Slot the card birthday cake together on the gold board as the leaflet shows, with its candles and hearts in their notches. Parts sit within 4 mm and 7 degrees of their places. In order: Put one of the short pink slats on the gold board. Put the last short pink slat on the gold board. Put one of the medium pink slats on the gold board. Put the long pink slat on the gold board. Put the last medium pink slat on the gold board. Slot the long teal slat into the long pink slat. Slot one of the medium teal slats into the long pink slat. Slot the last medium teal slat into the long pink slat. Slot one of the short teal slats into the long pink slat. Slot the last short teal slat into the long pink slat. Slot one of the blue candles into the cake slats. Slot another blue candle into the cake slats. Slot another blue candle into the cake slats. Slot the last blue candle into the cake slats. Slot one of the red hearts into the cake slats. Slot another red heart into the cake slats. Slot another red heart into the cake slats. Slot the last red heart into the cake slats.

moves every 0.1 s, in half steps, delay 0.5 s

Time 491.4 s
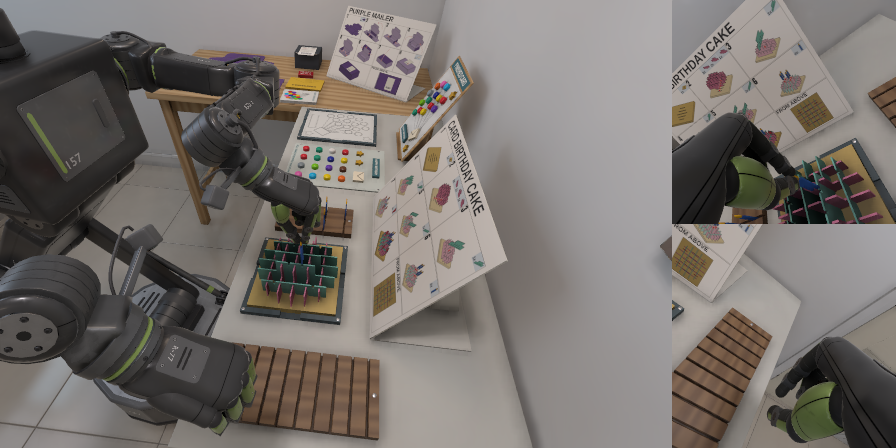C544 R470612287500600501599500489002t515534625i516559625m506544574r490541566l479539559e374558263 L488612352507600501400507497000t515460625i517447626m506456568r490459561l479460555e459576428

L499512502
L498512503
L498508503
hold
L499500502
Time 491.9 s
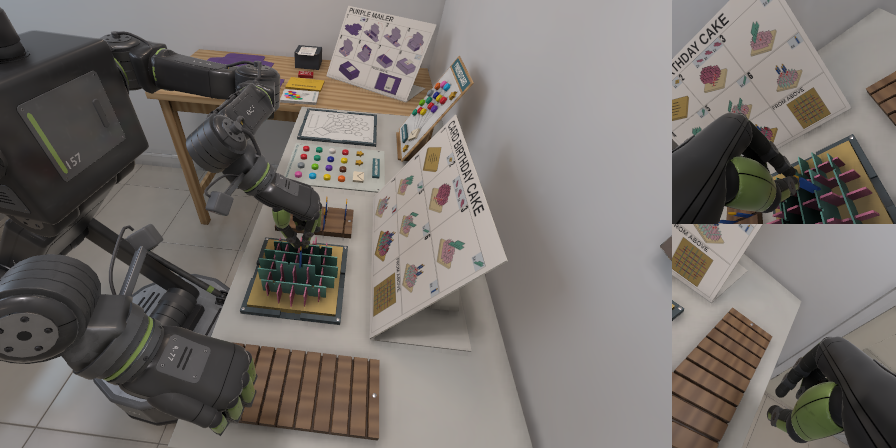C544 R470612287500600501599500489002t515534625i516559625m506544574r490541566l479539559e374558263 L488615352506600500400506496000t516460624i517447626m506456568r490459561l479460555e459578428

hold
hold
Lt501495499i500504499
Lt500498500i500501500
Lt500501500i500499500
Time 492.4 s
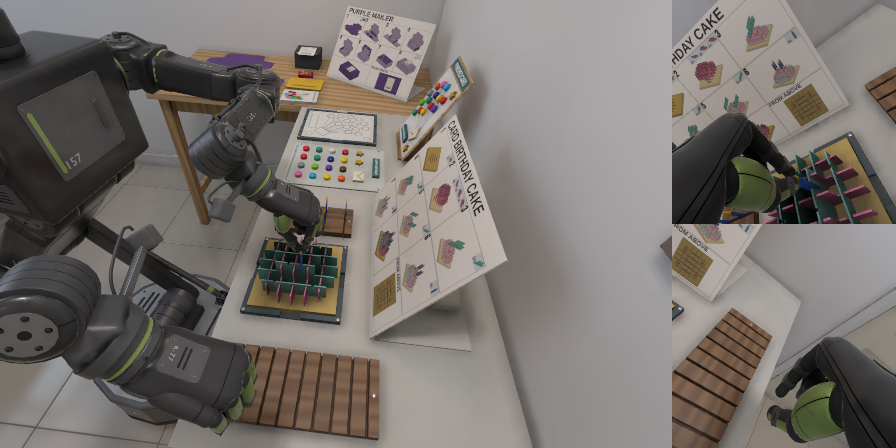C544 R470612287500600501599500489002t515534625i516559625m506544574r490541566l479539559e374558263 L488618352506600500400506496000t516460624i517447626m506456568r490459561l479460555e459580428

Lt500503499i500497500
Lt500505499i499492501
Lt500506499i498489500m500500503r500500502l500500502
Li498488500m500500504r500501503
Lt500500501i499496499m500500505
Li500501499m500500502r500500502l500500502
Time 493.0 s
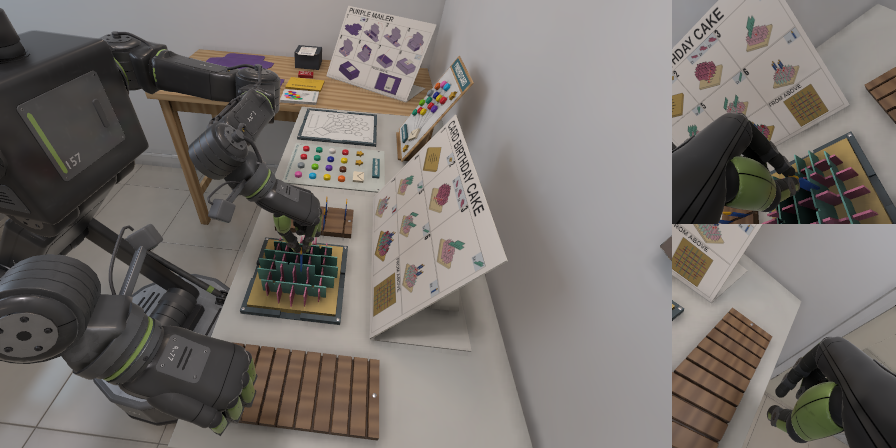C544 R470612287500600501599500489002t515534625i516559625m506544574r490541566l479539559e374558263 L488618352506600500400506496000t515461625i517447626m506456568r490459561l479460555e459580428

Lt500498500m500500502r500500502
hold
Ll500501501
hold
hold
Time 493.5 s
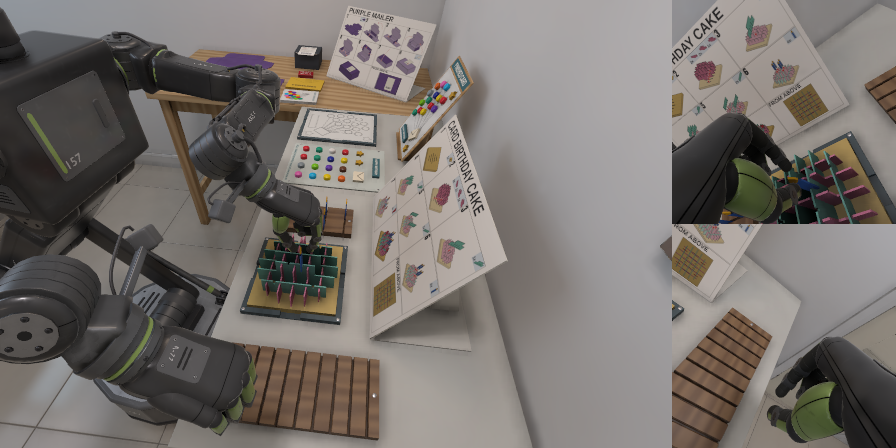C544 R470612287500600501599500489002t515534625i516559625m506544574r490541566l479539559e374558263 L488618352506600500400506496006t515468624i515438626m506456572r490460564l478460557e459580428

hold
hold
hold
hold
hold
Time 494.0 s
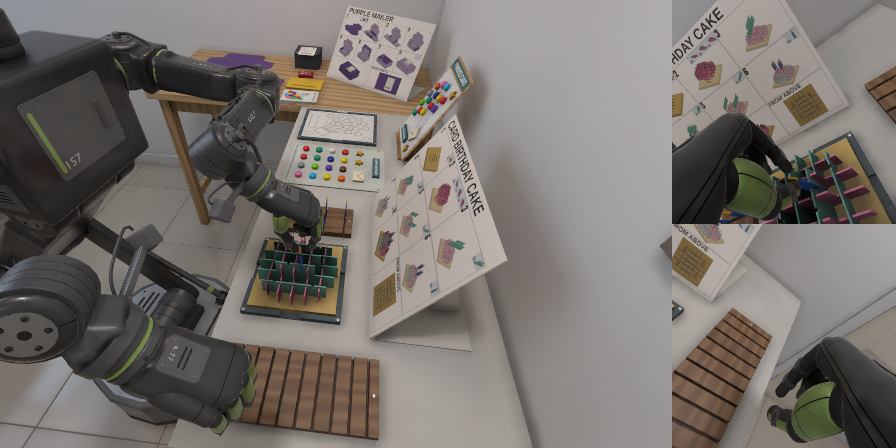C544 R470612287500600501599500489002t515534625i516559625m506544574r490541566l479539559e374558263 L488618352506600500400506496002t515466624i516440625m506456574r490460566l478461559e459580428

hold
hold
hold
hold
R498486503 L498492503
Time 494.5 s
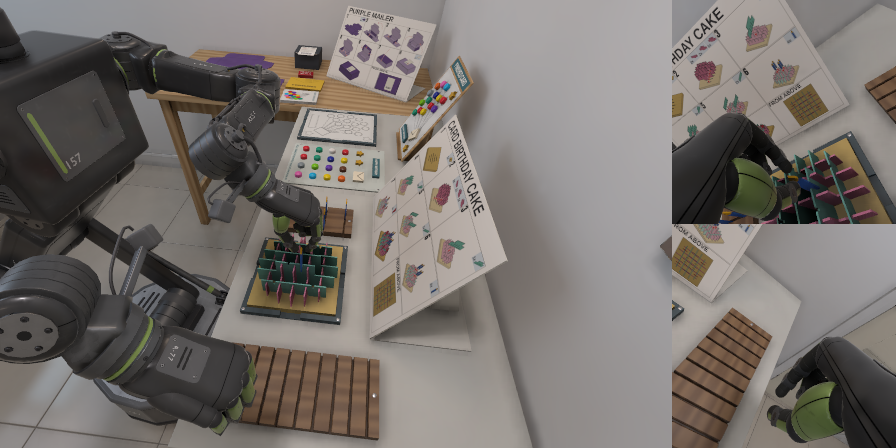C544 R470612287500600501599500489002t515534625i516559625m506544574r490541566l479539559e374558263 L488618352506600500400506496002t515466624i516440625m506456574r490460566l478461559e459580428

R498478503 L498484503
R498492503 L500470507
R499510502 L501464518
R499512502 L509484549
L514510579e511506573
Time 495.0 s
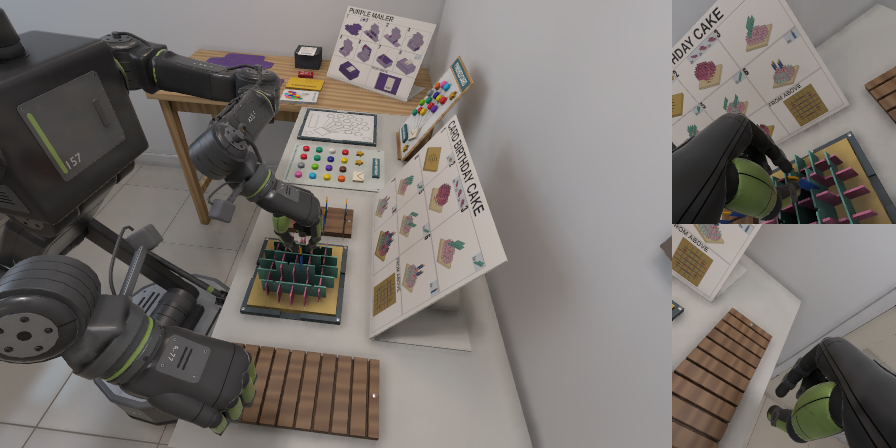C544 R470612287500600501599500489002t515534625i516559625m506544574r490541566l479539559e374558263 L488618352506600500400506496002t515466624i516440625m506456574r490460566l478461559e459580428

L518526597501502498500e508514590
L517532602e502520596
L517534602e494522602
L517532602498502499500e487520599
L516530596e480518595
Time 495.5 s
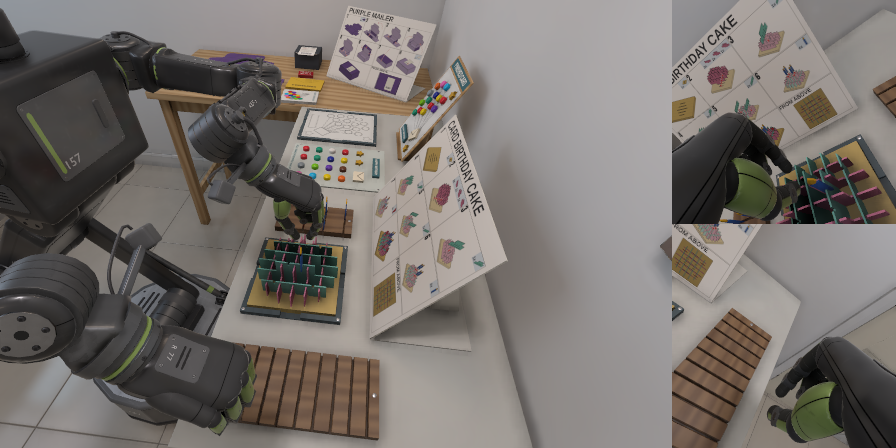C544 R470611287500600501599500489002t515534625i516559625m506544574r490541566l479539560e374558263 L489612355506600500400506496002t515466624i516440625m506456574r490460566l478461559e460578433

L515530588e478512581
L511530560501500498500
L506528529
L500516510
L499504504
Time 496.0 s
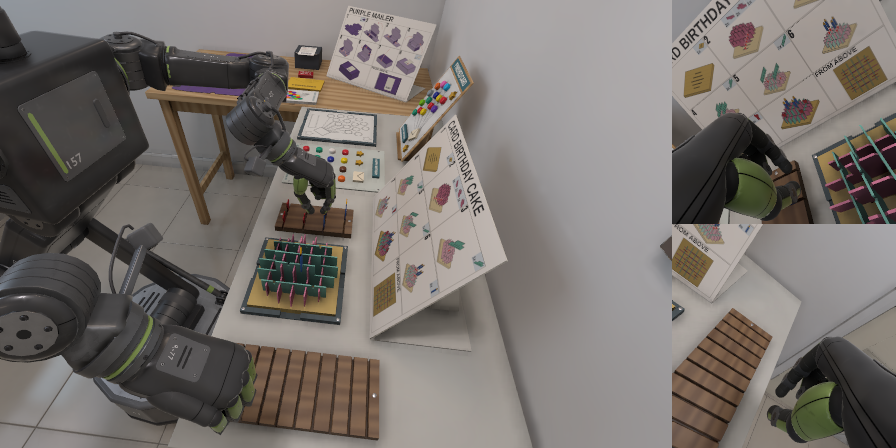C544 R470611287500600501599500489002t515534625i516559625m506544574r490541566l479539559e374558263 L494621381507600500400507498002t515466624i516440625m506456574r490460566l478461559e460582460

hold
hold
L500508500
L500520497
L498522499
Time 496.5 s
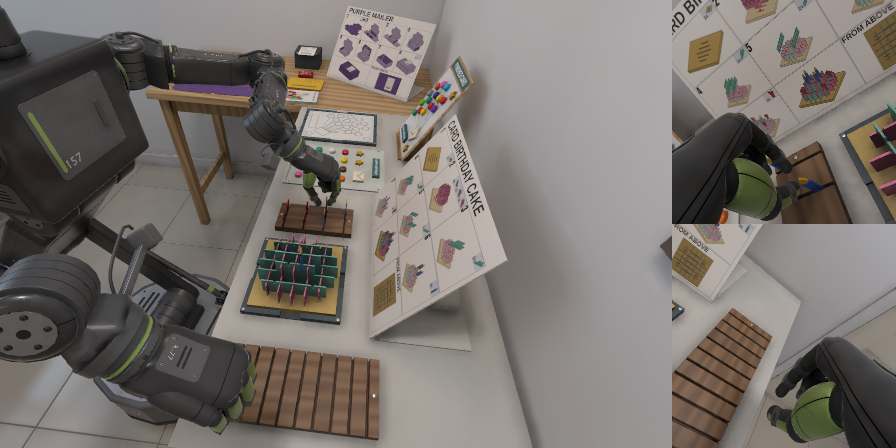C544 R470611287500600501599500489002t515534625i516559625m506544574r490541566l479539559e374558263 L498629397508600501400508498002t515466624i516440625m506456574r490460566l478461559e456586473

L499516502
L499510502
hold
hold
Lt500496500i501505500
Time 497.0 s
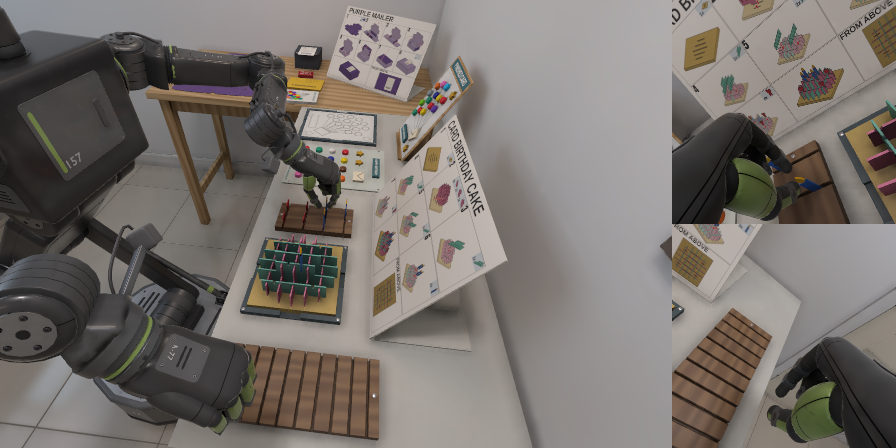C544 R470611287500600501599500489002t515534625i516559625m506544574r490541566l479539559e374558263 L498631397508600501400508498002t515466624i516440625m506456574r490460566l478461559e456587473

hold
Li501505500
Lt500496500i500505500
Li500504500
Lt500496500
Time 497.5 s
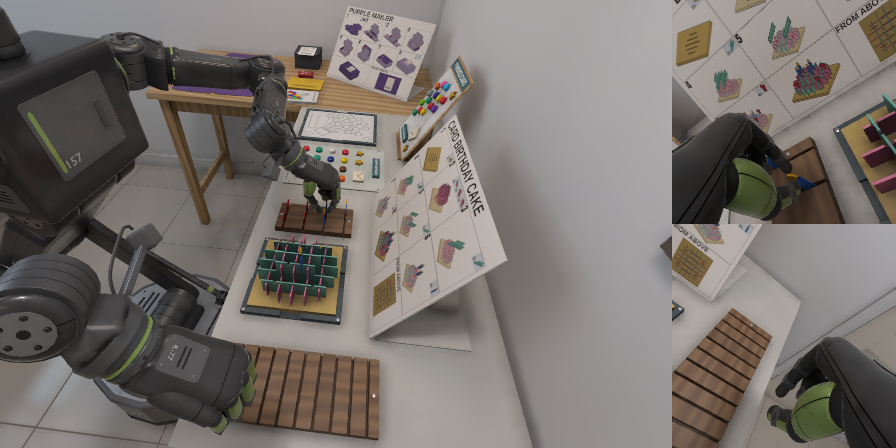C544 R470611287500600501599500489002t515534625i516559625m506544574r490541566l479539559e374558263 L498634397508600501400508498002t515466624i516441625m506456574r490460566l478461559e455589473

Lt500497499i501505498m500500499l501500500
Li501505498m500500497r500500498l501500498
Lt500494498i501507498r500500497
Lm500500497l500500497
Lm500500497r500499498
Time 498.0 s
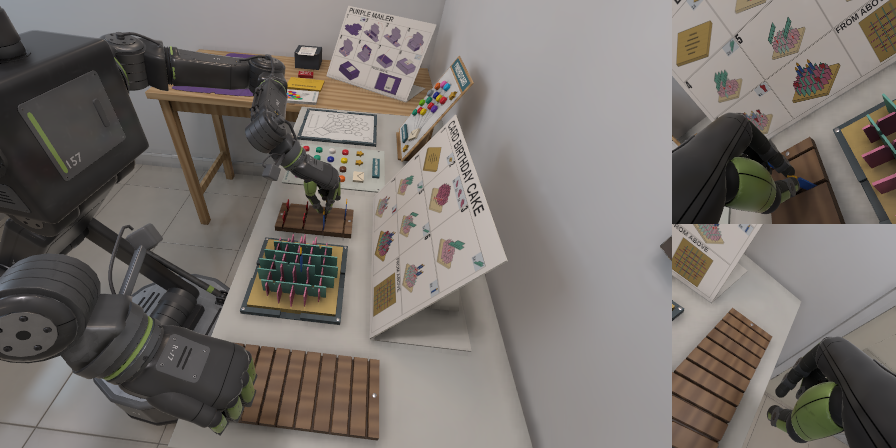C544 R470611287500600501599500489002t515534625i516559625m506544574r490541566l479539559e374558263 L498634397508600501400508498000t515461625i516446626m506456574r490460566l478461559e455589473

hold
hold
Lt501494498m500500499r499500498l500499499
hold
hold
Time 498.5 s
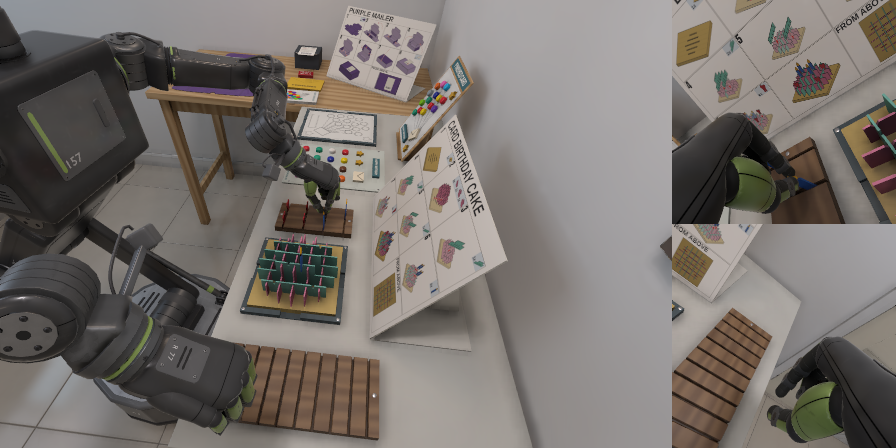C544 R470611287500600501599500489002t515534625i516559625m506544574r490541566l479539559e374558263 L498634397508600501400508498000t515461624i516448626m506456571r490460563l479461557e455589473

hold
L499484502
L498468499
L495450489
L488440476
L477442446e519468450
L469452420
L466458408
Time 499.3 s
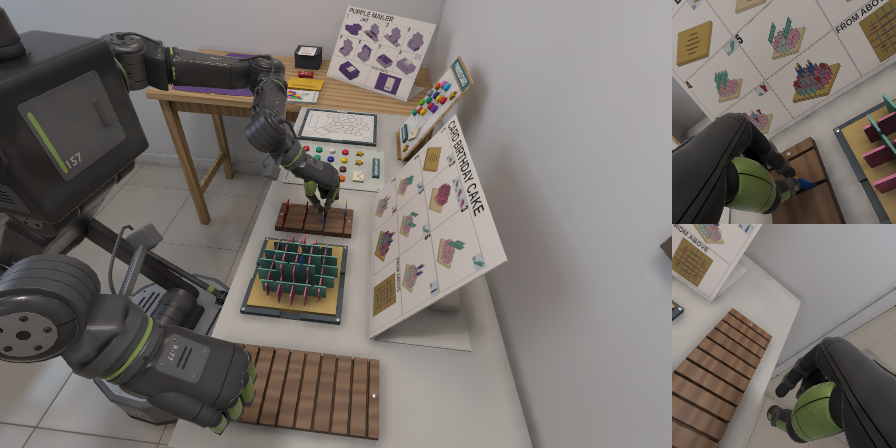C544 R470611287500600501599500489002t515534625i516559625m506544574r490541566l479539559e374558263 L498633397508600501400508498000t515461624i516448626m506456568r490459560l478460555e456588473

L465460410
L465460410e506474408
L465462410e501452407
Re502500501 L466468415e494454414
L468482425500502500500e489480420
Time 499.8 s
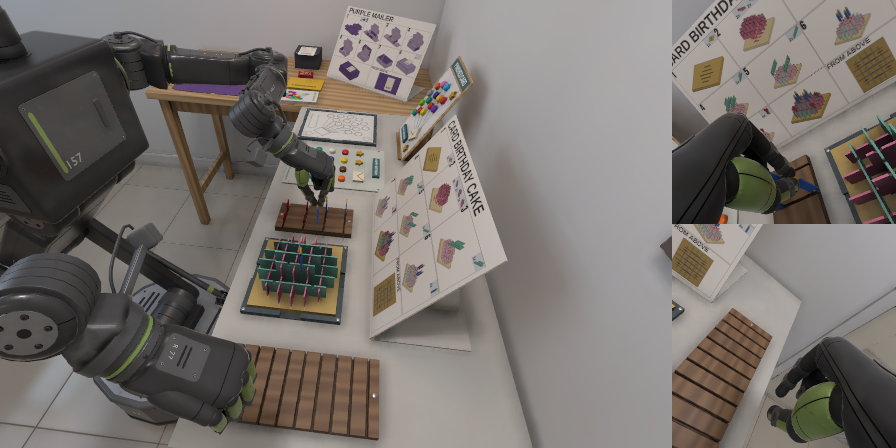C544 R470611287500600501599500489002t515534625i516559625m506544574r490541566l479539559e374558263 L495621388508600500400508498000t515461624i516448626m506456568r490459560l478460555e460581461

L479500450e491498448
L491520478
L497518498
hold
hold
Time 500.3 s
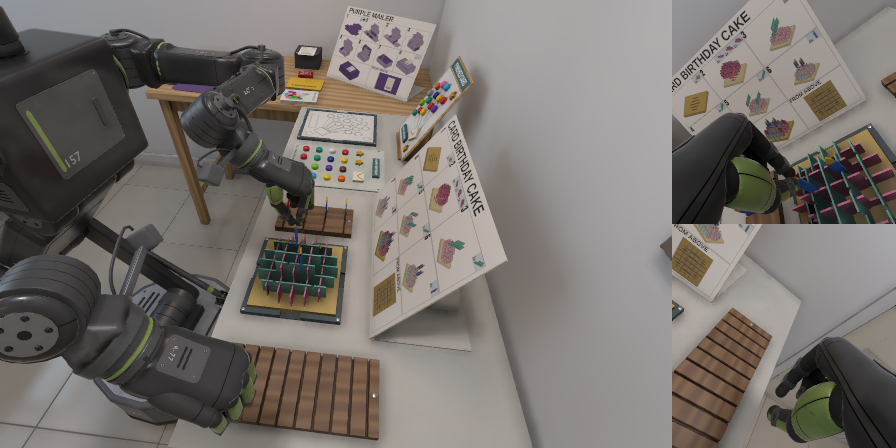C544 R470612287500600501599500489002t515534625i516559625m506544574r490541566l479539559e374558263 L484610359508600501400508498000t515461624i516448626m506456568r490459560l478460555e461572436

hold
L499502502498498499500
L500504503497496500500
L500506503499496502500
L500508503
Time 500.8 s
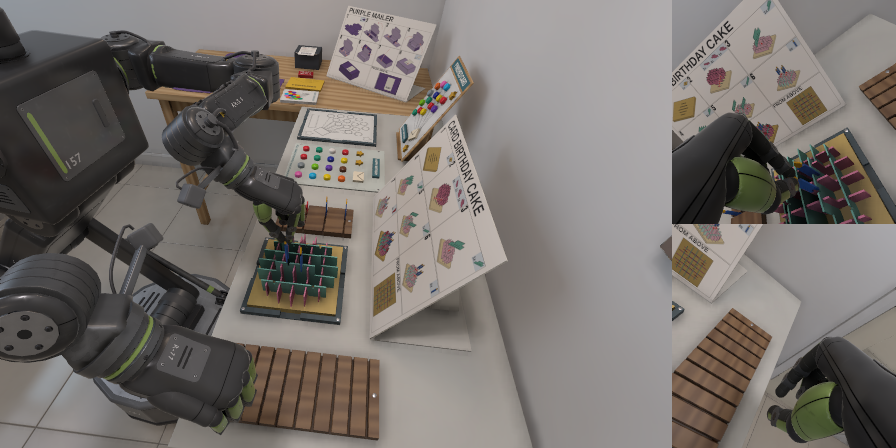C544 R470611287500600501599500489002t515534625i516559625m506544574r490541566l479539559e374558263 L481612352508600501400508499000t515461624i516448626m506456568r490459560l478460555e459573429

L499510502
L499510502
L498510503
L498510503
L499510502
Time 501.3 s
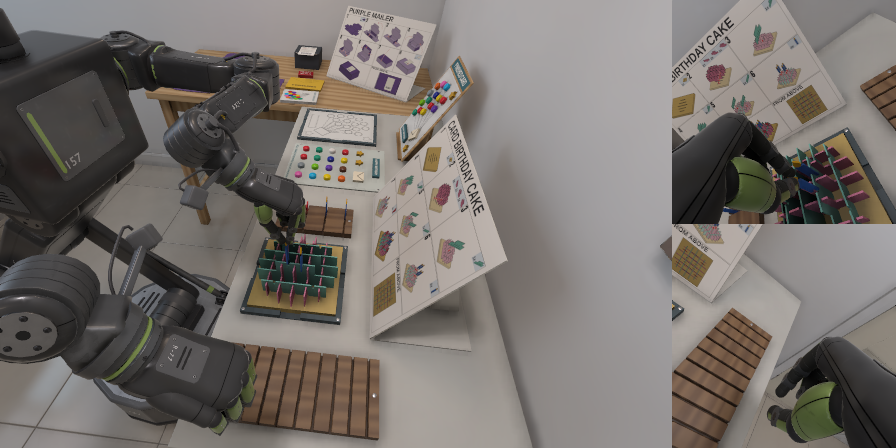C544 R470611287500600501599500489002t515534625i516559625m506544574r490541566l479539559e374558263 L482613352508600500400508497000t515461624i516448626m506456568r490459560l478460555e459574428

L499510502
hold
L498500503
hold
hold
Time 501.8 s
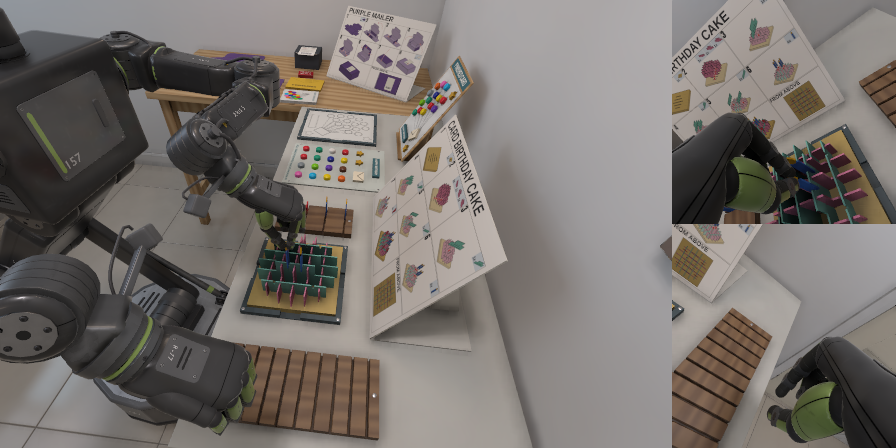C544 R470611287500600501599500489002t515534625i516559625m506544574r490541566l479539559e374558263 L482616352508600500400508497000t515461624i516448626m506456568r490459560l478460555e459576428

Lt501495499i500503499
Lt500498500i500501500
Lt500501500i500499500
Lt500503499i500497500
Lt500505500i499495500
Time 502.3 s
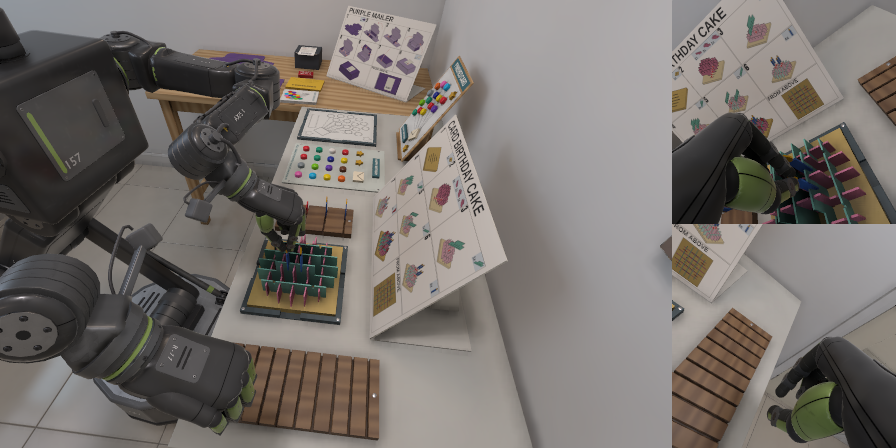C544 R470611287500600501599500489002t515534625i516559625m506544574r490541566l479539559e374558263 L482618352508600500400508497000t515461624i516448626m506456568r490459560l478460555e459577429

Lt500506500i499492500m500500503r500500502l500500502
Lt500502500i499495500m500501503r500500503l501501503
Lm500501504r500499503
Lm500500502r500500502l501501503
Lm500500502r500500502
Lm500500502
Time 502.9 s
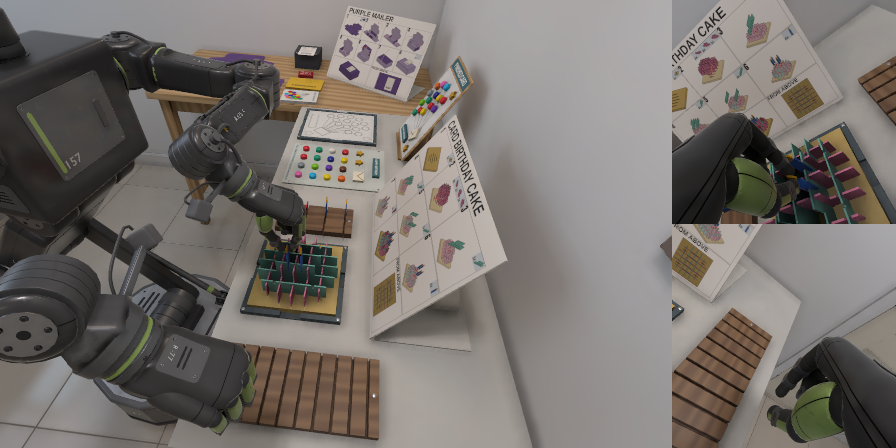C544 R470611287500600501599500489002t515534625i516559625m506544574r490541566l479539559e374558263 L482618352508600500400508497000t515464624i516445626m506456568r490459560l478460555e459577429

hold
Lr500501501
hold
hold
hold
